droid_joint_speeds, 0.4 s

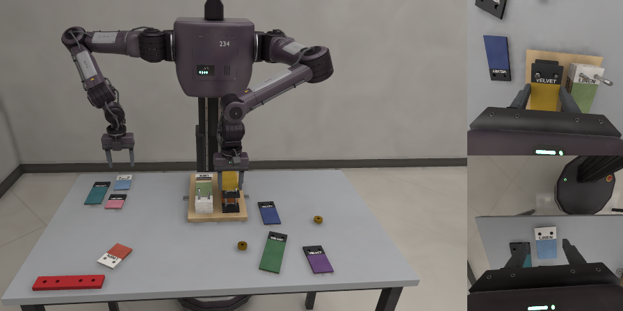R joints 86 109 -125 135 -59 -25 105, 201 -366 914, 0 0 -100, -6 100 0, 70. L joints 92 17 -115 100 -65 -3 -8, 412 39 933, 1 0 -100, 0 -100 0, 57. Torso joints 836. Base. Camera 1356 -55 1553, -88 10 -47, 9 100 3

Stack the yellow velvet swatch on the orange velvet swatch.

[-0.19, -0.19, -0.05, -0.12, 0.28, -0.04, -0.03, 0.36, -0.13, -0.05, -0.07, -0.13, 0.10, -0.08, -0.07, 0.57, 0.005, 0.000, 0.000, 0.000]
